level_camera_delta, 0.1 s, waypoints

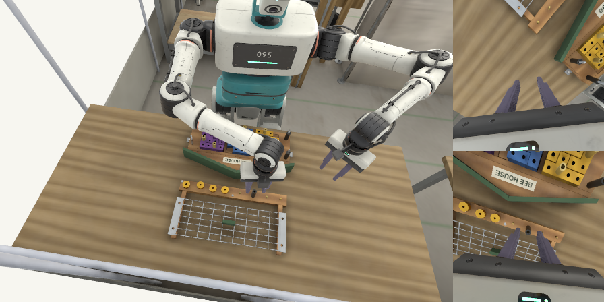R 131 795 309, 0 100 0, 100 0 3, 44. L 387 750 362, 0 100 0, -67 0 74, 46. Base. Camera 878, 3 87 50, 100 -4 0

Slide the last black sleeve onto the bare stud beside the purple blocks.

R499508500500500500488 L499499500500500500500 B500500500
